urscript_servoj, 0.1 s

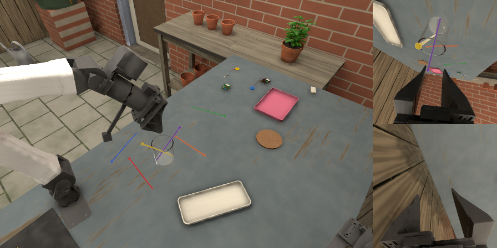R joints 0 26 73 82 90 1, 398 -296 940, -1 1 -100, 1 100 1, 75. L joints 5 -19 121 38 78 -6, 362 241 968, 60 -26 -76, 30 95 -9, 40. Camera 155 -178 1452, 42 55 -72, 78 -63 -3
servoj([0.0069, 0.4472, 1.2813, 1.4273, 1.5643, 0.0202]) # right
rq_move(0) # right
servoj([0.0935, -0.3310, 2.1132, 0.6702, 1.3634, -0.1015]) # left
rq_move(119) # left

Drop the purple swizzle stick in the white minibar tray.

servoj([0.1012, -0.4256, 2.2275, 0.5556, 1.3399, -0.1047]) # left
